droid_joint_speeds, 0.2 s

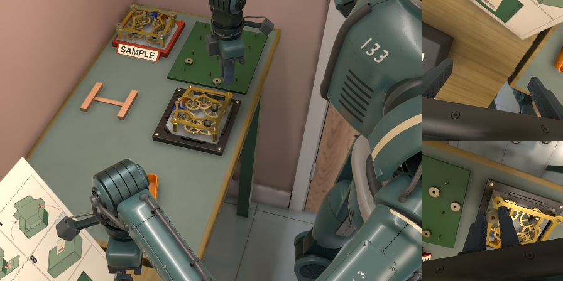R joints 94 77 -120 128 75 -70 -143, 309 -316 101, -3 0 -100, -28 96 1, 18. L joints 57 42 -61 102 67 -100 51, 456 205 137, 0 0 -100, 0 -100 0, 110. Torso joints 502. Base. Camera 331 665 940, 1 -68 -73, -100 -3 1

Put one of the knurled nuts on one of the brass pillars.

[0.14, -0.07, -0.22, 0.10, -0.09, 0.08, -1.29, 1.00, 0.00, 0.00, 0.00, 0.00, 0.00, 0.00, 0.00, 0.00, 0.000, 0.000, 0.000, 0.00]
